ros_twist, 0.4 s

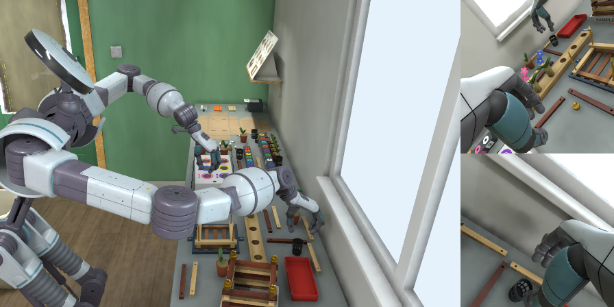R 954 -86 114, 0 -1 -100, 100 0 0, 54, tips 22 19 153, 34 94 155, 9 94 154. L 594 287 178, 0 0 -100, -90 44 0, 27, tips 21 -34 153, 34 -82 155, 9 -81 155. Base. Camera 594 -1276 976, 6 90 -42, 100 -5 3

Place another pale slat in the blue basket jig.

right_twist: {linear: {x: 0.042, y: -0.094, z: 0.039}, angular: {x: 0.00, y: 0.00, z: 0.00}}
right_gripper: {position: 0.031}
right_thumb: {thumb_x: 0.000, thumb_y: 0.022, thumb_z: 0.000}
right_index: {index_x: 0.000, index_y: -0.015, index_z: 0.000}
right_middle: {middle_x: 0.000, middle_y: -0.018, middle_z: 0.000}
left_twist: {linear: {x: 0.000, y: 0.000, z: 0.000}, angular: {x: 0.00, y: 0.00, z: 0.00}}
left_gripper: {position: 0.027}
left_thumb: {thumb_x: 0.000, thumb_y: 0.000, thumb_z: 0.000}
left_index: {index_x: 0.000, index_y: 0.000, index_z: 0.000}
left_middle: {middle_x: 0.000, middle_y: 0.000, middle_z: 0.000}
cmd_vel: {linear: {x: 0.000, y: 0.000}, angular: {z: 0.000}}
